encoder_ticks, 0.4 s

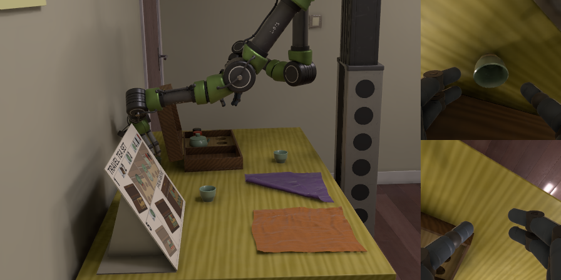R joints 46 -8 115 45 -101 108, 367 -390 136, 2 9 -100, -78 -62 -7, 39, tips 0 -29 145, 12 28 146, -12 28 146. L joints 2 29 54 51 -74 120, 625 122 76, -21 -30 -93, 60 -79 12, 68, tips 0 43 145, 12 -42 147, -12 -41 146. Torso joints 727. Base. Camera 236 1889 619, 9 -96 -27, -100 -9 -3
2569,1956,3354,2559,903,3273,39,0,-29,145,12,28,146,-12,28,146,2076,2374,2662,2627,1204,3411,68,0,43,145,12,-42,147,-12,-41,146,727,0,0,2048

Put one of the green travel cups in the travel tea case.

2569,1956,3353,2558,904,3272,39,0,-29,145,12,28,147,-12,28,146,2067,2372,2629,2635,1234,3389,67,0,43,145,12,-42,147,-12,-42,146,727,0,0,2048
